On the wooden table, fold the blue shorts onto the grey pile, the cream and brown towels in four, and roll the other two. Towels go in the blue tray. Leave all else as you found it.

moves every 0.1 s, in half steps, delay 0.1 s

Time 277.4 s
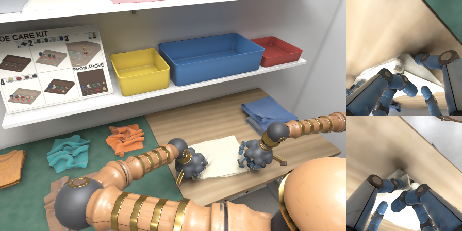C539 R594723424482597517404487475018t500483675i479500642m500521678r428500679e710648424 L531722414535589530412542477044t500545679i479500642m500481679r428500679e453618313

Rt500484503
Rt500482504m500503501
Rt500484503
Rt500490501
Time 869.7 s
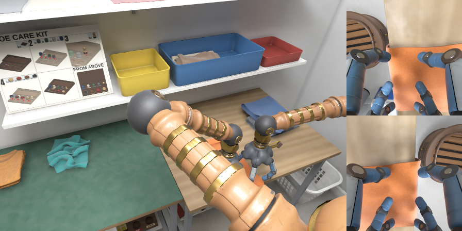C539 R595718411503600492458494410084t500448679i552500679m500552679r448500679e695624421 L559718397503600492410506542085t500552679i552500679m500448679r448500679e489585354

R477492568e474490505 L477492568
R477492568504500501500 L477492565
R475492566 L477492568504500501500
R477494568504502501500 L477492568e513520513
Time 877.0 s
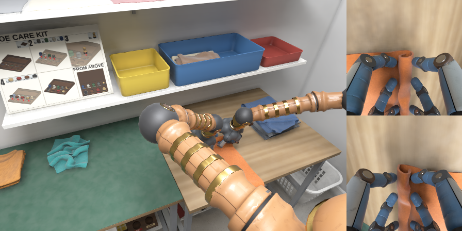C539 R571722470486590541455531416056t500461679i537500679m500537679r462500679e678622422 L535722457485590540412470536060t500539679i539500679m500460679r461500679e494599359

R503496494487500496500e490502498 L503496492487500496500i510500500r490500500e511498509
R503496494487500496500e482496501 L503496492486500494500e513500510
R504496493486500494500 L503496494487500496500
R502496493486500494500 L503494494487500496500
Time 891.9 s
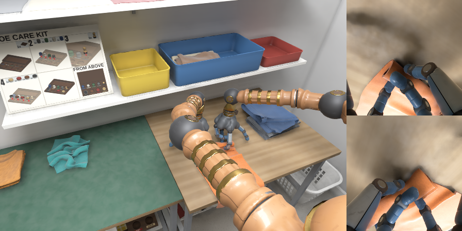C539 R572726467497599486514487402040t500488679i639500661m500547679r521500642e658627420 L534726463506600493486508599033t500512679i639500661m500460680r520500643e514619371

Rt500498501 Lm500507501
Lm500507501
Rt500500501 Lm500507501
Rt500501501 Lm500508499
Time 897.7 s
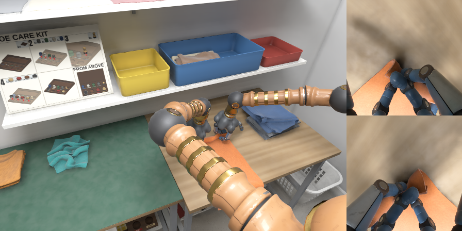C539 R569723477488598519533522408004t500494676i639500661m499518678r521500642e667622422 L533722465497598522467478592004t500502674i639500661m500479680r520500643e499607363

R494494514523500509500 L496494513523500509500
R496494513523500509500 L494492514523500509500
R496494513523500509500 L496494513524500507500e501490501
R497494511523500509500 L497494511521500507500e503494503
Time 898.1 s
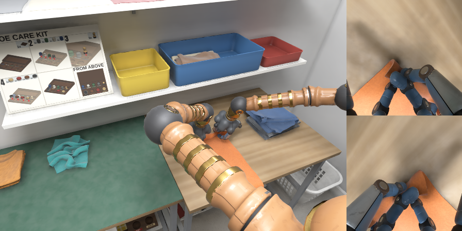C539 R567722482482592535532539413004t500494676i639500661m499518678r521500642e671620423 L531721469491592538469461587004t500502674i639500661m500480680r520500643e497603362

R497496506514500506500 L500494506513500504500
R501498501
Lm500514493
hold
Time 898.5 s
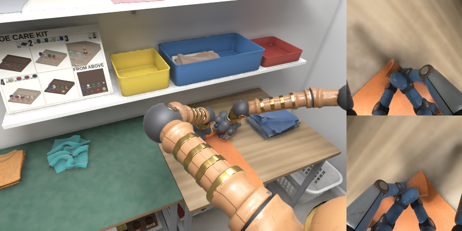C539 R566721483479588542530547417004t500494676i639500661m499518678r521500642e674620423 L531720471489588545470454583004t500503674i639500661m500480679r520500643e497601361

R501498496503500500500 L500498497504500501500
R504500493513502504500 L502500493513500504500
R504502490523502509500 L503502489523500509500
R504502487528500509500 L506502486528500512500
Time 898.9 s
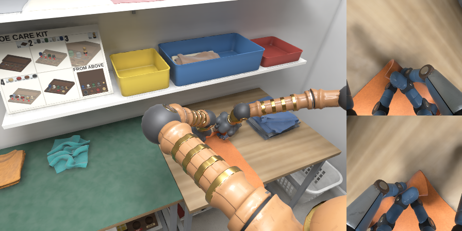C539 R567721483478585548529553420004t500494676i639500661m499518678r521500642e675620423 L531720471487585551471448580003t500503674i639500661m500480679r520500643e496601361

R504502487530500510500 L506502486530500510500
R504504487530500510500 L504504487530500510500
R503504489527500510500 L503504489528500509500
R503502494518500507500 L502500493518500504500
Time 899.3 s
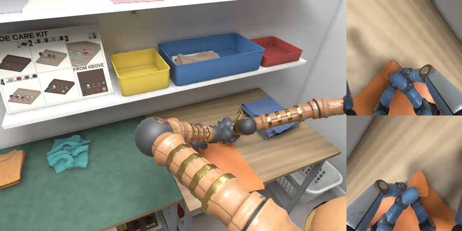C539 R567721481472571564524570433004t500494676i639500661m499518678r521500642e681627422 L532721468480571568476430567003t500503674i639500661m500480679r520500643e491609356

hold
R501498499
L501498499501500501500
hold
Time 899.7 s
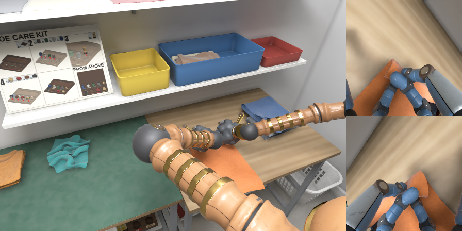C539 R567722481470567568523574437004t500494676i639500661m499518678r521500642e683631421 L532721468480567571477426563003t500503674i639500661m500480679r520500643e489613354

L500498497
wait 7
Lt500509500m500502500
hold
Lt500509500
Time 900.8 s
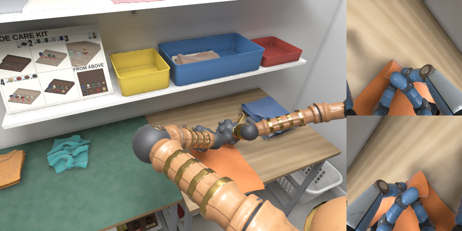C539 R567722481470567568523574437004t500494676i639500661m499518678r521500642e683631421 L532721468479567571477426563005t500505674i639500661m500480679r520500643e489613354

Lt500512502
Lt500514503
Lt500515504
Lt500514503
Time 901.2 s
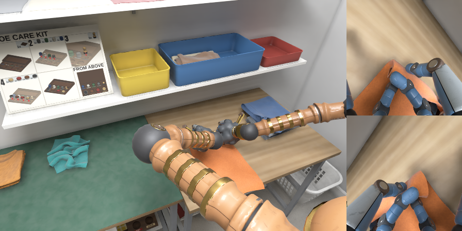C539 R567722481470567568523574437004t500494676i639500661m499518678r521500642e683631421 L532721468479567571477426563019t500520676i639500661m500482679r520500643e489613354

Lt500510502
hold
hold
hold
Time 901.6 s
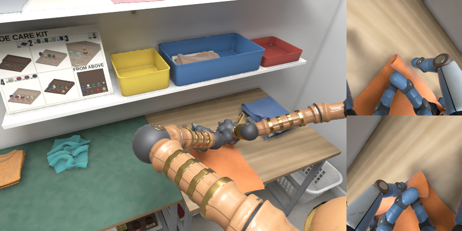C539 R567722481470567568523574437004t500494676i639500661m499518678r521500642e683631421 L532721468479567571477426563034t500535679i639500661m500482679r520500643e489613354

Rt500492499m501500501
hold
Rt500491500
Rt500489500
Rt500487502
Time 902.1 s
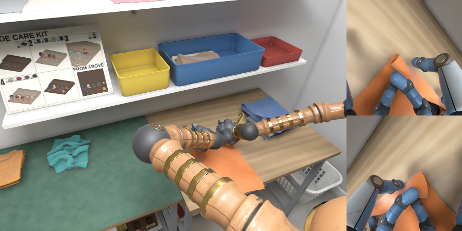C539 R567722481470567568523574437013t500485675i639500661m500518679r521500642e683631421 L532721468479567571477426563034t500535679i639500661m500482679r520500643e489613354

Rt500485503
Rt500487503
hold
hold
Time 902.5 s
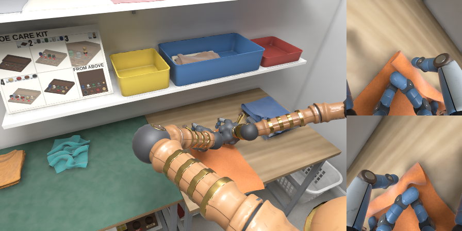C539 R567722481470567568523574437030t500468678i639500661m500518679r521500642e683631421 L532721468479567571477426563034t500535679i639500661m500482679r520500643e489613354

hold
hold
R504498487499500499500e496492501 L504500487499500499500
R509498477496500499500 L510500476496500499500
R510498473496500499500 L512500472496500499500
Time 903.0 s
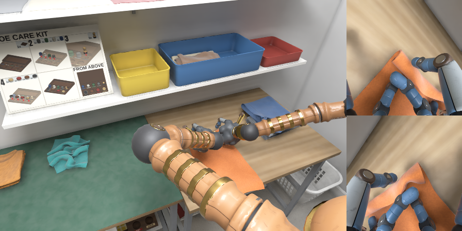C539 R568722479471568568523574436032t500466679i639500661m500518679r521500642e683630421 L532721467480568571477426564034t500535679i639500661m500482679r520500643e488613354

R510498473496500499500 L512500472496500499500
R510498473496500499500 L510500470496500499500
R512498472496500499500 L510500470496500499500
R510498468496500499500 L512500469496500499500
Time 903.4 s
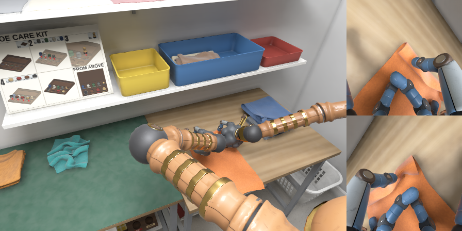C539 R570722473471570565524571434032t500466679i639500661m500518679r521500642e685629421 L535721460481570569476429566034t500535679i639500661m500482679r520500643e487612353

R510498470496500499500 L510498470496500499500e503490503
R507494479490500496500 L509494477489500497500e503472506
R506490489486500494500 L504490487484500496500e506466509
R500492494489500497500 L503492494490500496500
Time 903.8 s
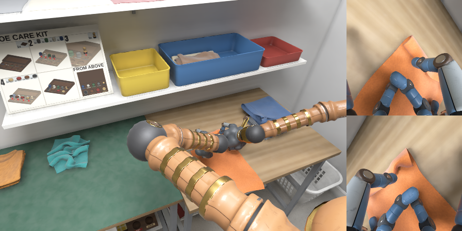C539 R572721468473574561525567430032t500466679i639500661m500518679r521500642e687627421 L537721455482575564475433570034t500535679i639500661m500482679r520500643e486608352

R499494499
hold
hold
R497484506490500496500 L500484506489500497500
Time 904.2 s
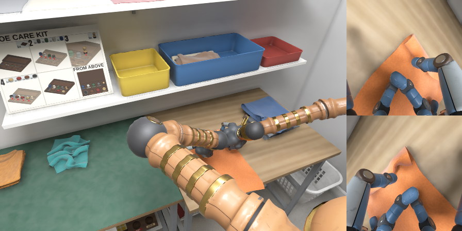C539 R572721468473577558526564428032t500466679i639500661m500518679r521500642e687625422 L537720455483576562474436572034t500535679i639500661m500482679r520500643e486606353

R491470511479500493500 L498470513477500494500
R487462513475500491500 L498464518475500491500
R487466513473500490500 L498468518473500490500
R487478521473500490500 L495476524473500490500
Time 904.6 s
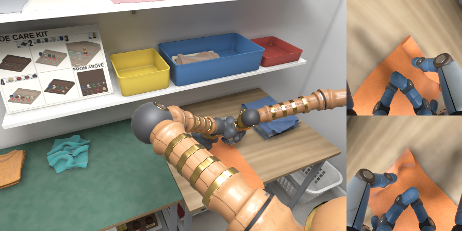C539 R570715470478586546529551419032t500466679i639500661m500518679r521500642e683618423 L536715457487586550471449581034t500535679i639500661m500482679r520500643e490596356

R487490530473498490500 L491488531472500491500
R488496534473500490500 L487496535472500491500
R487494535473500490500e438506496 L488496534473500490500e532536530
R488496534475500491500e429512493 L490498532473500490500
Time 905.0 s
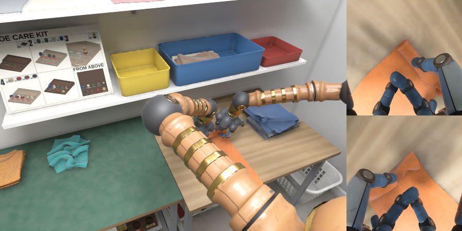C539 R568714476485595527532531410032t500466679i639500661m500518679r521500642e674614424 L534714464494595530468469589034t500535679i639500661m500482679r520500643e496593361

R490496530476500493500e427518491 L490496530475500491500
R494498514484500496500 L496498513486500494500
L500498500496500499500
L500496497
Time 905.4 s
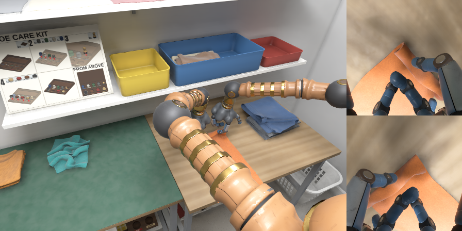C539 R565714481490599512534515407032t500466679i639500661m500518679r521500642e661616423 L533714469500599516466485593034t500535679i639500661m500482679r520500643e503601366

hold
Lt500514500m500506500
Lt500515500
Lt500516501
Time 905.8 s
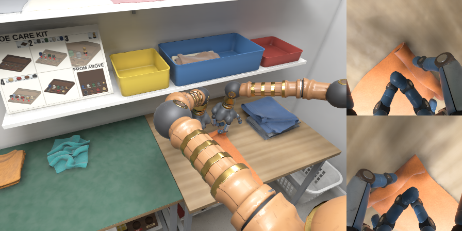C539 R566714481490599513534516407032t500466679i639500661m500518679r521500642e662616423 L533714469500599516466485593039t500542679i639500661m500484680r520500643e503601366

Lt500518500
Lt500519500
Lt500515499
hold
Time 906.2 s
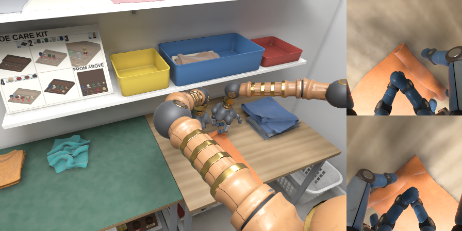C539 R566714481490599513534516407032t500466679i639500661m500518679r521500642e662616423 L533714469500599516466485593058t500565679i639500661m500488679r520500643e503601366

hold
hold
hold
Rt500485500m500494499
Rt500484501
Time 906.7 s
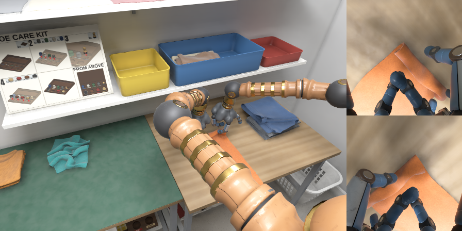C539 R566714481490599513534516407033t500465679i639500661m500518679r521500642e662616423 L533714469500599516466485593062t500570679i639500661m500488679r520500643e503601366

Rt500483501m500495500
Rt500482500
Rt500482500
Rt500485499
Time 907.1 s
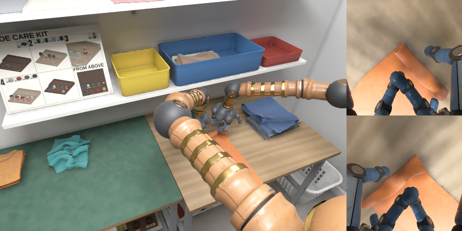C539 R566714481490599513534516407051t500441680i639500661m500512679r521500642e662616423 L533714469500599516466485593062t500570679i639500661m500488679r520500643e503601366

hold
hold
hold
hold
R499506504499500499500 L498504507
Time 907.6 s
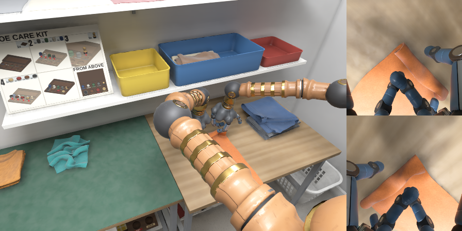C539 R566714481490599513534516407062t500430679i639500661m500512679r521500642e662616423 L533714469500599516466485593062t500570679i639500661m500488679r520500643e503601366

R497512511496500499500 L496512516497500500500
R493516513496500499500 L494518517496500499500
R496516513496500499500 L496518516496500499500
R500514500496500499500 L497512506496500499500
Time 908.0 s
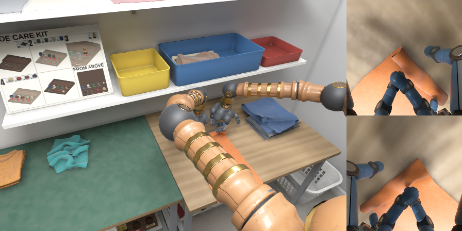C539 R565717484491599510534512407062t500430679i639500661m500512679r521500642e657618421 L531717473500599514466487593062t500570679i639500661m500488679r520500643e507606368

R504510493496500499500 L503510494494500497500
R504510490496500499500 L504510490494500497500
R503510489494500497500 L504512490494500500500
R503512489494500497500 L504512490494500500500
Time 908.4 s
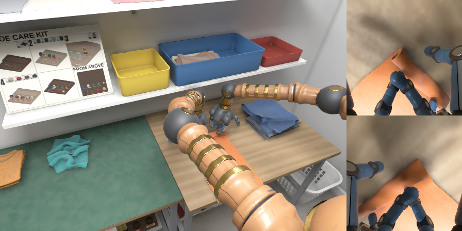C539 R565720483492600506534508406062t500430679i639500661m500512679r521500642e654621420 L532720472502600509466492594062t500570679i639500661m500488679r520500643e510611369

R503512489494500497500 L504510490494500497500
R506510489493500498500 L504510490494500497500
R504508490493500498500 L506510489493500498500
R504512490492500497500 L503512489492500497500
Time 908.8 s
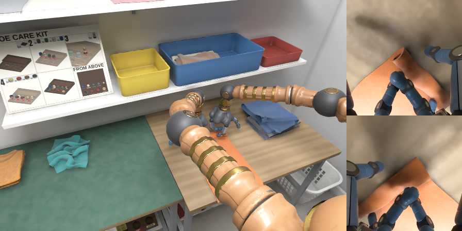C539 R566723481494600500534502406062t500430679i639500661m500512679r521500642e651624419 L532723470504600504466498594062t500570679i639500661m500488679r520500643e512614370

R504512490489500494500 L502510490492500497500
R503506492 L502506493
R500500494497500500500
R503496497500500500500
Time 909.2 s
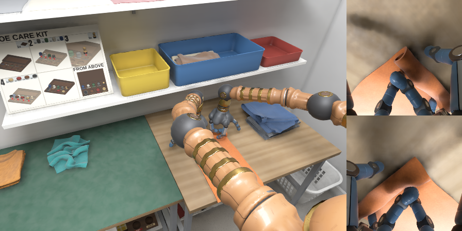C539 R566725479497600494534496406062t500430679i639500661m500512679r521500642e646626417 L533725469506600499466503594062t500570679i639500661m500488679r520500643e515617371

L501496496500500500500
hold
hold
R506486489504500501500 L504486490503500500500e499488501
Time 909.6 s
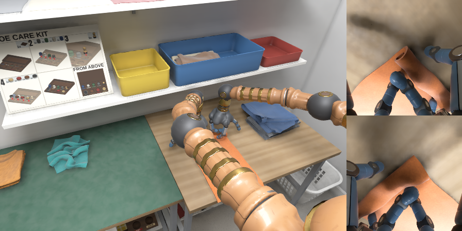C539 R566725479497600494534496406062t500430679i639500661m500512679r521500642e645626417 L533725469506600499466503594062t500570679i639500661m500488679r520500643e515617371

R509472477508500503500 L509472480506500503500e476470493
R513456470e548470518 L513454465e463458483
R515450463501500501500e538468513 L518448452e455456480
R518464449e539480512 L519466439499500499500e458464480
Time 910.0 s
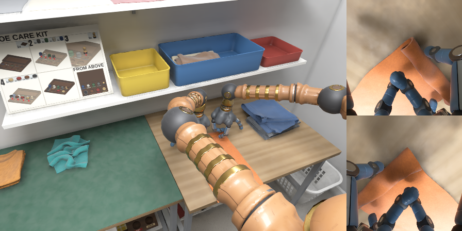C539 R568719475495600499534500406062t500430679i639500661m500512679r521500642e655621421 L535718464504600502466499594062t500570679i639500661m500488679r520500643e508609369

R522488431496500499500e542496506 L523490430e465476478
R525500425e541500505 L528498425494500497500e469484480
R528500425494500500500e541498505 L526498424e471484481
R528498425494500500500 L526498424496500499500
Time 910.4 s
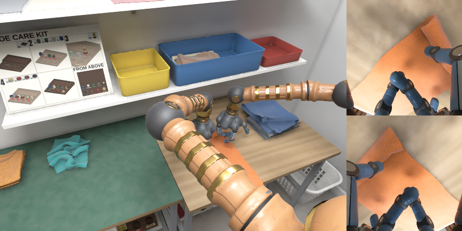C539 R573716460496600498534499406062t500430679i639500661m500512679r521500642e668616423 L540716448505600501466501594062t500570679i639500661m500488679r520500643e498600363

R528498425496500499500 L526498424496500499500e479488484
R526500424494500497500 L528498425494500497500e483486486
R526500424 L526500427e482492484
R525500425494500500500 L525500425496500499500e482494484
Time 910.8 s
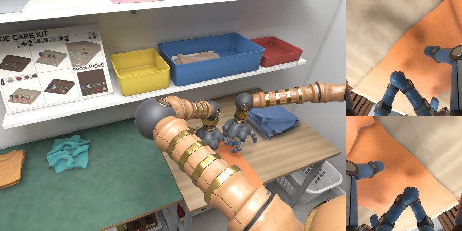C539 R579716444497600496534497406062t500430679i639500661m500512679r521500642e678615424 L546716432506600498466504594062t500570679i639500661m500488679r520500643e492594357

R526500427494500500500 L526500424496500499500e487488487
R528500425494500497500 L528500425496500499500e489490489
R528502425494500497500 L526500427494500497500e489494489
R522510431 L523512432
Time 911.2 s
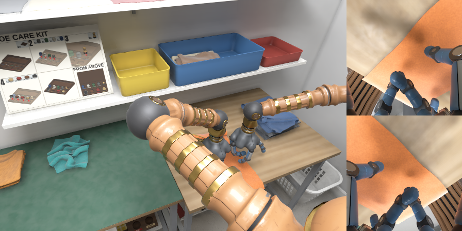C539 R585716427497600493533494406062t500430679i639500661m500512679r521500642e686615423 L552716415507600496466506594062t500570679i639500661m500488679r520500643e488590353

R522524437494500497500 L522526437496502499500
R522530439493500498500e507520496 L522528439493500498500
R519530445493498498500 L519528445494500497500
R513516468 L512516466
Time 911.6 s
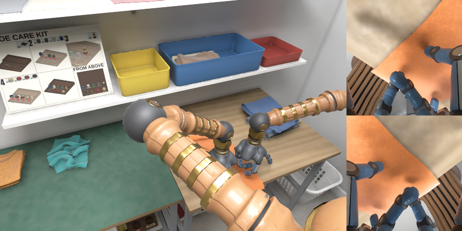C539 R590722413498599489534491406062t500430679i639500661m500512679r521500642e690617423 L557721401508599493466510594062t500570679i639500661m500488679r520500643e486590352

R504504487 L504504487
hold
hold
hold
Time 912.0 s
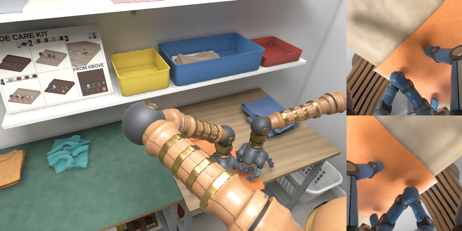C539 R591723411499599488534489407062t500430679i639500661m500512679r521500642e691619422 L558723399509599492466510594062t500570679i639500661m500488679r520500643e485592351

hold
L500500497
R501500499 L500502497
R501502499
hold
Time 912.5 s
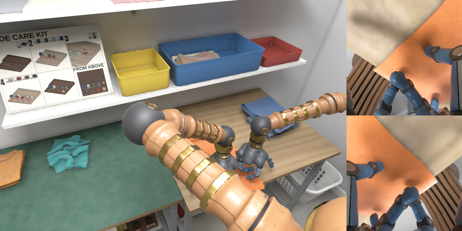C539 R591723411499599488534489407062t500430679i639500661m500512679r521500642e691619422 L558723399509599492466510594062t500570679i639500661m500488679r520500643e485592351

hold
hold
R500500497 L501500499
L501502499
R501500499
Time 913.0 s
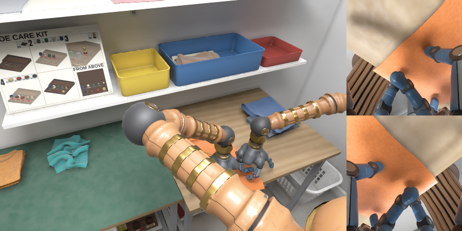C539 R591724411499599488534489407062t500430679i639500661m500512679r521500642e691619422 L558724399509599492467510594062t500570679i639500661m500488679r520500643e485593351

R501500499
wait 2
R500500497 L500500497
R500502497 L500502497e506504506
Le506504506
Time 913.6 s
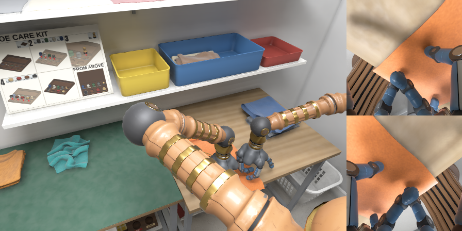C539 R591724411499599488534489407062t500430679i639500661m500512679r521500642e691620422 L558724399509599492467510594062t500570679i639500661m500488679r520500643e486593351

hold
hold
R501500499 L501500499
R501502499 L501502499
hold
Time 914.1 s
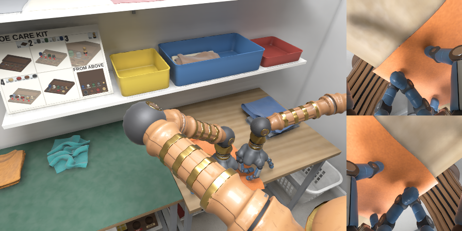C539 R591724411499599488534489407062t500430679i639500661m500512679r521500642e690620422 L558724399509599492466510594062t500570679i639500661m500488679r520500643e486593352

hold
R501502499 L501502499
R501504499
L500502497
hold
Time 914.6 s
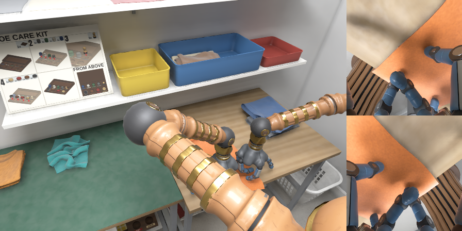C539 R591725411498599489534490407062t500430678i639500661m500512679r521500642e691620422 L558725399508599493466510594062t500569679i639500661m500488679r520500643e486593352

hold
R506502483 L506502483497500500500
R512502469 L510502470
R515502463 L513502462e500498500
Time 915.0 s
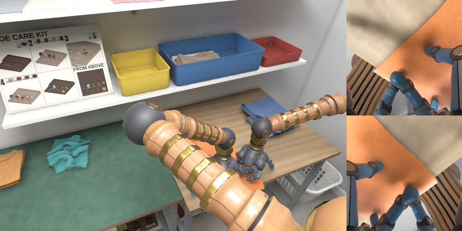C539 R592725409498599489534490406063t500429678i639500661m500512679r521500642e691620422 L559725397508599493466510594063t500571679i639500661m500488679r520500643e486593352

R513502462 L513502462
R513502462 L513502462
R513502465e500500500 L512502463
R513502465 L512502463
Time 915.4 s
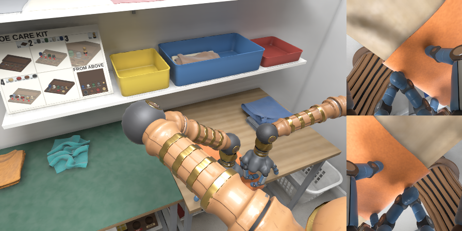C539 R595725401498599489534491406063t500429678i639500661m500512679r521500642e693621422 L562725389508599493466509594063t500571679i639500661m500488679r520500643e485591351

R513502462 L512502461
R513502462 L513502462e503498503
R515502463 L513502462e503500503
R515502463 L513502462
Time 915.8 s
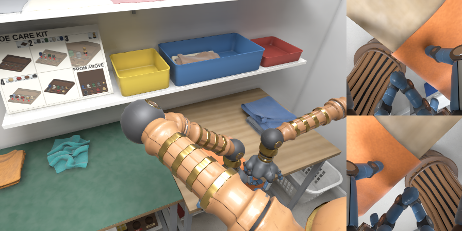C539 R597725394498599489534491406063t500429679i639500661m500512679r521500642e694620422 L564725382508599493466509594063t500571679i639500661m500488679r520500643e485590351

R512502466 L512502463
R509502477 L507502476
R504502490
hold
